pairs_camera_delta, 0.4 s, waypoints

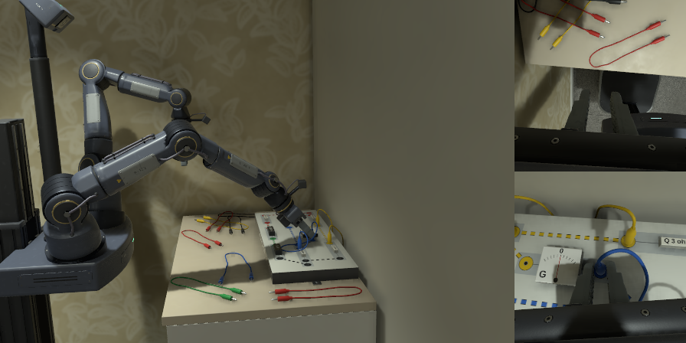R 167 196 1569, 64 70 32, 26 19 -95, 15. L -258 -35 1742, 4 98 20, 9 20 -98, 25. Base. Camera 1371, -3 -98 -20

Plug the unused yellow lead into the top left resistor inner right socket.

R: position x=-1 y=-3 z=-1 rotation rx=-0.1 ry=+0.1 rz=-0.2 grip=+10 | L: position x=+0 y=+0 z=+0 | base forward=+0 left=+0 turn_left=+0.0
